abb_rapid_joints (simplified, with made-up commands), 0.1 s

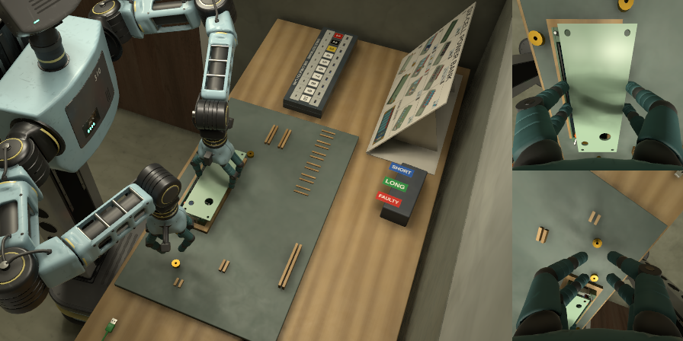R joints 98 67 -95 129 -86 90 41, 373 -226 98, -1 -1 -100, -94 -35 1, 26, tips 19 -21 131, 19 21 131, -19 21 131, -19 -21 131. L joints 103 18 -105 102 -80 77 72, 412 7 69, 0 1 -100, 99 -15 0, 75, tips 18 45 131, 19 -46 131, -19 -45 132, -19 45 132. Torso joints 634. Base. Camera 716 -782 1199, -15 58 -80, 97 25 0
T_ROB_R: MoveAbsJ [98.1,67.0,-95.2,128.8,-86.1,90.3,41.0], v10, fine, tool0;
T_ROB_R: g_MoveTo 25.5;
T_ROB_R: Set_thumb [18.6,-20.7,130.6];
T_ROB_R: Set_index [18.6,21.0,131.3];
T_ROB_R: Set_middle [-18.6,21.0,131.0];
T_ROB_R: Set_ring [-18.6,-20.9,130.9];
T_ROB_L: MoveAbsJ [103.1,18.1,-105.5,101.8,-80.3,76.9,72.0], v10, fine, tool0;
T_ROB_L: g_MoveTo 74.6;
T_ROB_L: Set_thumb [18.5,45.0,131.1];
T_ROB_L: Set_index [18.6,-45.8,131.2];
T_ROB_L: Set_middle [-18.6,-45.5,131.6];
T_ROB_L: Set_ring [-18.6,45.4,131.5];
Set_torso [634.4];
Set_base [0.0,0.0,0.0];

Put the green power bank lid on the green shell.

T_ROB_R: MoveAbsJ [97.6,67.6,-95.4,129.3,-86.9,89.5,40.4], v40, fine, tool0;
T_ROB_R: g_MoveTo 25.4;
T_ROB_R: Set_middle [-18.6,21.8,131.0];
T_ROB_R: Set_ring [-18.6,-21.0,130.9];
T_ROB_L: MoveAbsJ [103.1,18.0,-105.5,101.8,-80.2,77.0,72.1], v10, fine, tool0;
T_ROB_L: g_MoveTo 59.7;
T_ROB_L: Set_thumb [18.5,33.1,131.1];
T_ROB_L: Set_index [18.6,-26.7,130.2];
T_ROB_L: Set_middle [-18.6,-27.4,130.6];
T_ROB_L: Set_ring [-18.6,25.5,130.4];
